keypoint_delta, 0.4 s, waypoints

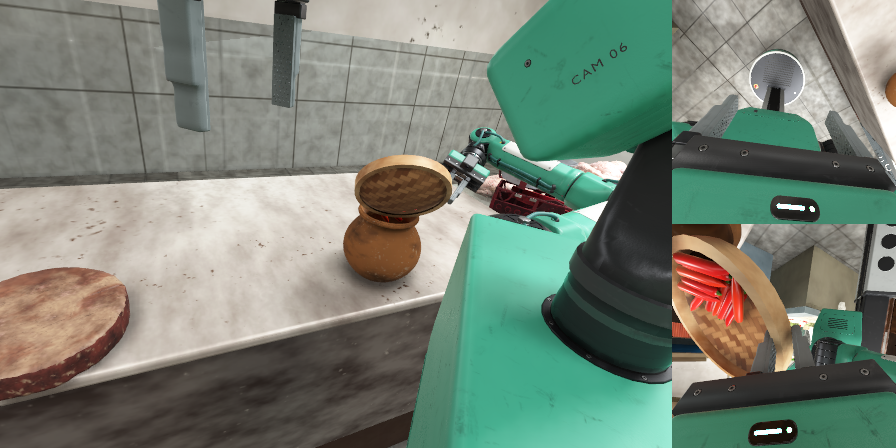R 312 320 783, -54 47 -70, 84 29 -46, 20. L -65 56 290, 0 100 0, 37 0 93, 110. Camera 629, 6 48 87, 99 -12 0

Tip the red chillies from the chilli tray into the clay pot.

R501509519507472481473457495 L500500500
